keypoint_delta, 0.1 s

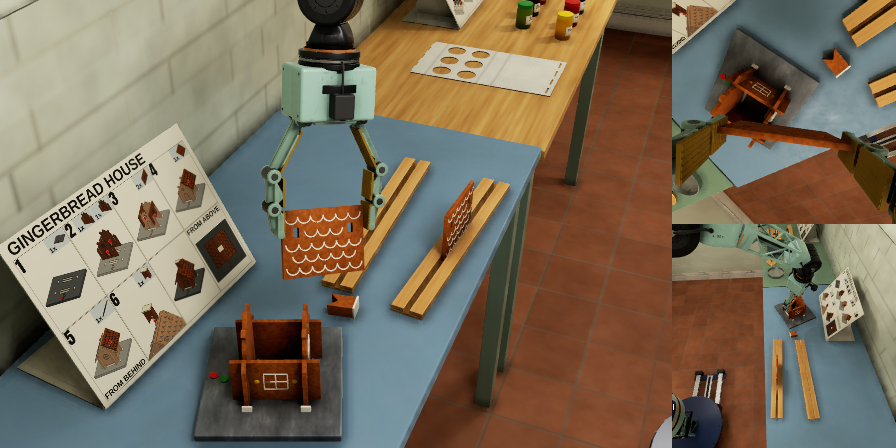R -28 749 1054, -5 95 -32, 91 17 37, 135. Base. Camera 993, -1 58 81, 100 1 0

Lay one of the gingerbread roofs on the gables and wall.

R472513457500494497516466415 B500500500
